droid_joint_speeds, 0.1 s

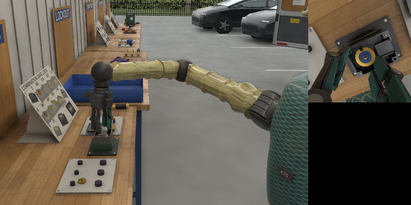R joints -44 97 -126 105 95 95 87, 618 -605 117, 4 -2 -100, -91 -41 -3, 47. Torso joints 546. Base. Camera 961 608 660, -41 -85 -33, -90 43 2

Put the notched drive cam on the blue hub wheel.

[0.00, 0.08, 0.03, 0.38, -0.43, -0.44, -0.38, 0.58, 0.000, 0.000, 0.000, 0.00]
